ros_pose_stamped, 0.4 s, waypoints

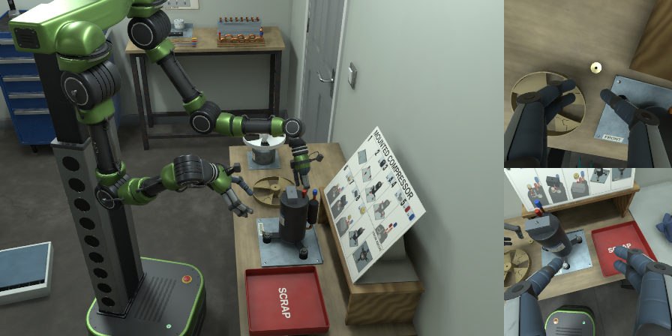R 519 -222 1101, 71 7 -71, 9 -100 0, 75, tips 0 -47 145, 12 46 147, -12 46 147. L 666 117 920, 10 5 -99, 40 -91 -1, 36, tips 0 27 145, 12 -26 146, -12 -26 147. Base. Camera 726 -1292 2017, -14 80 -59, 98 18 1
right_pose: {position: {x: 0.5187, y: -0.2217, z: 1.1008}, orientation: {x: -0.922, y: -0.042, z: -0.383, w: 0.020}}
right_gripper: {position: 0.0753}
right_thumb: {thumb_x: 0.0000, thumb_y: -0.0466, thumb_z: 0.1453}
right_index: {index_x: 0.0115, index_y: 0.0457, index_z: 0.1467}
right_middle: {middle_x: -0.0115, middle_y: 0.0458, middle_z: 0.1465}
left_pose: {position: {x: 0.6662, y: 0.1169, z: 0.9199}, orientation: {x: -0.977, y: -0.206, z: -0.054, w: 0.016}}
left_gripper: {position: 0.0357}
left_thumb: {thumb_x: 0.0000, thumb_y: 0.0270, thumb_z: 0.1453}
left_index: {index_x: 0.0115, index_y: -0.0259, index_z: 0.1463}
left_middle: {middle_x: -0.0115, middle_y: -0.0257, middle_z: 0.1466}
base: {forward: 0.0000, left: 0.0000, turn_left: 0.000}

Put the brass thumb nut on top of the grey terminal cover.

right_pose: {position: {x: 0.5189, y: -0.2225, z: 1.1007}, orientation: {x: -0.922, y: -0.042, z: -0.383, w: 0.019}}
right_gripper: {position: 0.0760}
right_thumb: {thumb_x: 0.0000, thumb_y: -0.0461, thumb_z: 0.1453}
right_index: {index_x: 0.0115, index_y: 0.0455, index_z: 0.1466}
right_middle: {middle_x: -0.0115, middle_y: 0.0456, middle_z: 0.1465}
left_pose: {position: {x: 0.7162, y: 0.1192, z: 0.8796}, orientation: {x: -0.955, y: -0.296, z: 0.001, w: 0.013}}
left_gripper: {position: 0.0360}
left_thumb: {thumb_x: 0.0000, thumb_y: 0.0271, thumb_z: 0.1451}
left_index: {index_x: 0.0115, index_y: -0.0262, index_z: 0.1471}
left_middle: {middle_x: -0.0115, middle_y: -0.0258, middle_z: 0.1465}
base: {forward: -0.0002, left: -0.0002, turn_left: 0.000}
